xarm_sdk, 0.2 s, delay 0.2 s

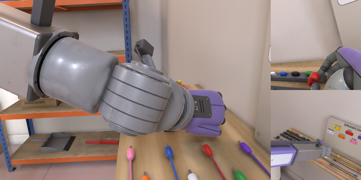R 756 175 47, -19 83 -52, 97 22 0, 0, tips 17 37 103, 19 61 104, 7 34 78, -8 29 71, -17 31 64. Base. Camera 740 -242 212, -22 94 -28, 98 21 -5
arm.set_servo_cartesian([755.9, 174.7, 46.9, -179.5, -58.8, 102.5])
arm.set_gripper_position(0)
arm.move_thumb(17.2, 37.3, 103.2)
arm.move_index(18.5, 60.9, 104.0)
arm.move_middle(6.9, 33.7, 78.3)
arm.move_ring(-8.4, 29.4, 71.3)
arm.move_little(-17.2, 30.6, 63.5)
base.move(0.0, 0.0, 0.0)

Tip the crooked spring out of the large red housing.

arm.set_servo_cartesian([756.7, 171.8, 45.9, -179.7, -40.7, 102.7])
arm.move_thumb(17.2, 37.9, 103.0)
arm.move_index(18.5, 59.6, 103.4)
arm.move_middle(6.8, 33.8, 78.9)
arm.move_ring(-8.0, 29.3, 70.2)
arm.move_little(-17.0, 30.6, 65.0)
base.move(0.1, 0.0, 0.0)
